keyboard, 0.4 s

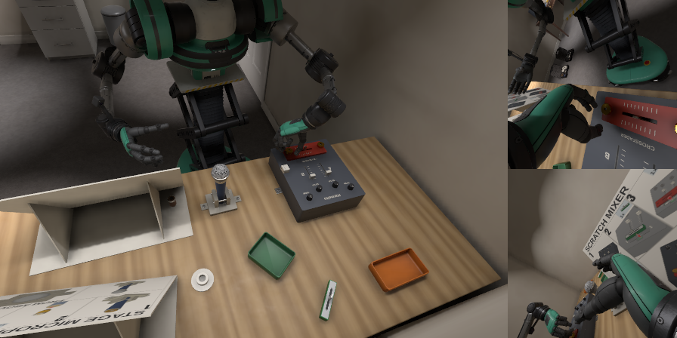R -221 531 550, 99 -16 2, 2 0 -100, 96, tips 15 -12 123, 21 106 124, 4 106 125, -13 107 122, -28 104 102. L 170 623 631, 5 98 -20, 89 -13 -44, 34, tips 15 -22 124, 23 -71 125, 6 -72 125, -10 -41 66, -21 -39 60. Base. Camera 744, 6 76 65, 100 -8 0

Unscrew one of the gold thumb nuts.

L> d2 w18 i9 e17 j1
